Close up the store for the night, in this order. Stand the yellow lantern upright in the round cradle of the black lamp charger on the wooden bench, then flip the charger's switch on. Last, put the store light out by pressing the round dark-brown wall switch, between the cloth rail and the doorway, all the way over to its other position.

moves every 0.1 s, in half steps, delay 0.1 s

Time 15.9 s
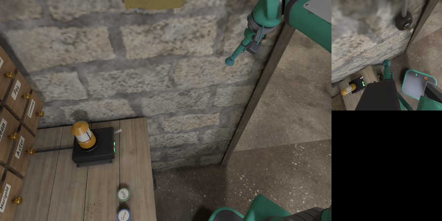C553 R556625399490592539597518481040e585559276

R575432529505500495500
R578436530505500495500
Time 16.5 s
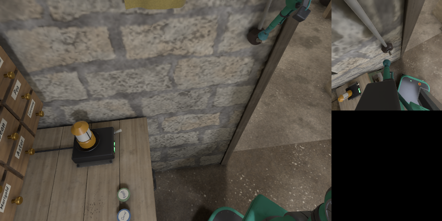C553 R581612411493590543597516482040e587559284

R525548527
R507548511
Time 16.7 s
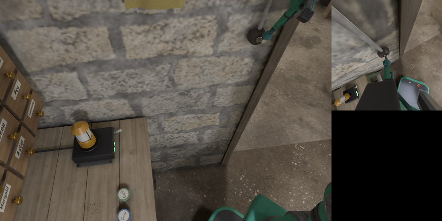C553 R584617415494590543597515481040e588560286

R500542502
R498540500502500500500
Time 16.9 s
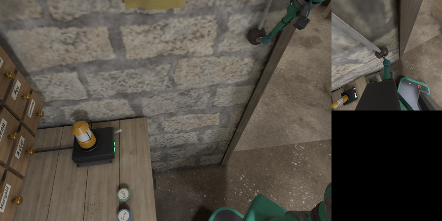C553 R585622415494590543597515481040e588560286

R499538502
R498538500
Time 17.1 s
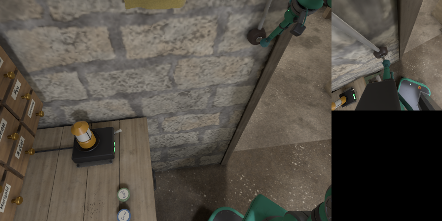C553 R585626415494590544597516482040e588560286

R498536500
R498532500
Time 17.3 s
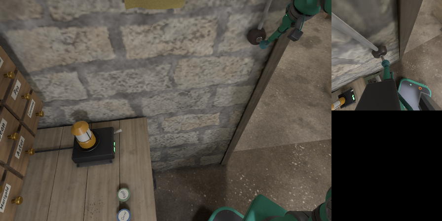C553 R584630415494590544597516482040e588560286

R500522502
hold
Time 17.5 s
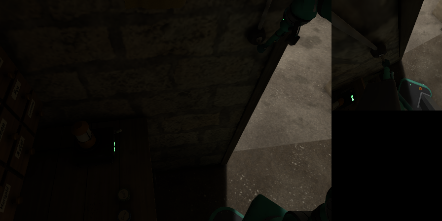C553 R584632416494589544597516482040e588560286

hold
hold
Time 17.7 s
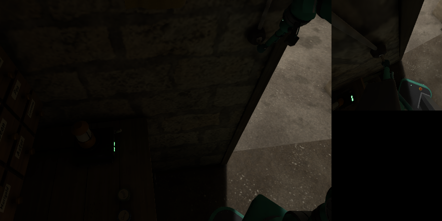C553 R584632416494589544597515482040e587560286

R503490481
R504476458
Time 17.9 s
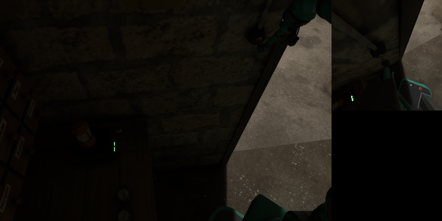C553 R584631413494590544597515482040e588560285

R506466431
R504458417
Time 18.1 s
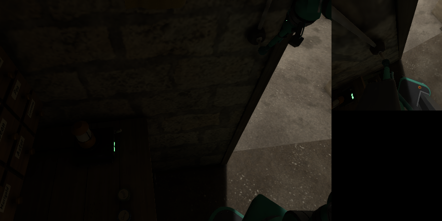C553 R585628408494590544597515482040e587559278

R502462409
R499468414
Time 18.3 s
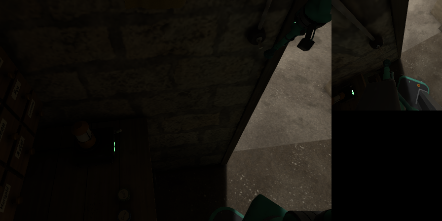C553 R586623395494589545597516482040e587558268

R500476432
R499484455
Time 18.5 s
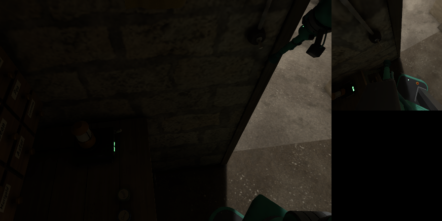C553 R586620389494589545597516482040e587559260

R501492477
hold
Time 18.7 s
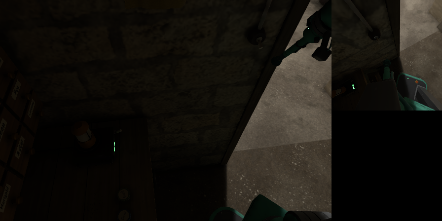C553 R586620387494589544597516482040e587559257

hold
R499500502
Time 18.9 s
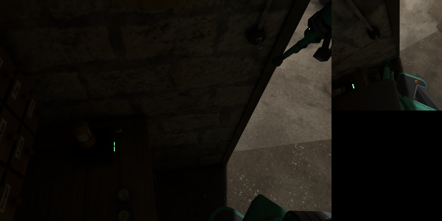C553 R586620387494590544597515482040e587559257

hold
hold
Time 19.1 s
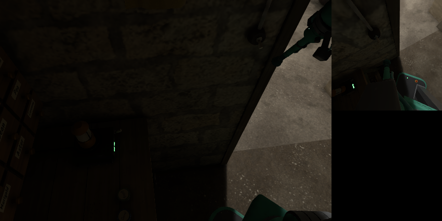C553 R585620387494590544597515481040e587559258

R499500502
hold
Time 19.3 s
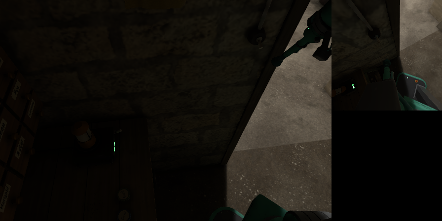C553 R585620387494590544597515481040e587559258

R499500502
hold
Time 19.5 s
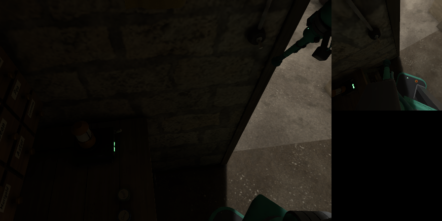C553 R585620387494590544597515481040e587559258

hold
hold
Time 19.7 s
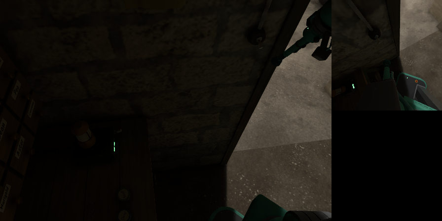C553 R585620387494590544597515481040e587559258

hold
hold
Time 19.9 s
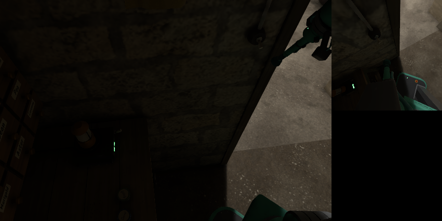C553 R585620387494590544597515481040e587559258

hold
hold
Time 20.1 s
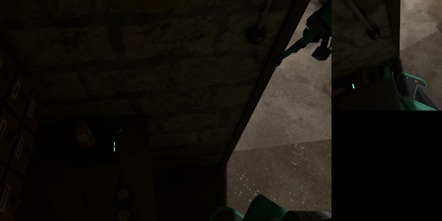C553 R585620387494590544597515481040e587559258

hold
hold
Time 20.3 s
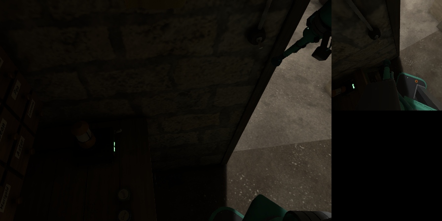C553 R585620387494590544597515481040e587559258

hold
hold
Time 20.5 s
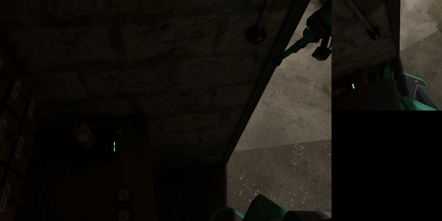C553 R585620387494590544597515481040e587559258

hold
hold
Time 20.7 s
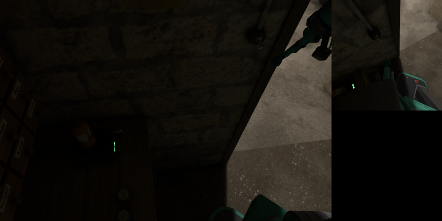C553 R585620387494590544597515481040e587559258

hold
hold
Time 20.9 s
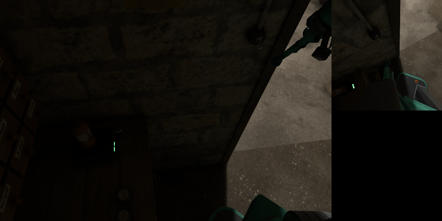C553 R585620387494590544597515481040e587559258

done
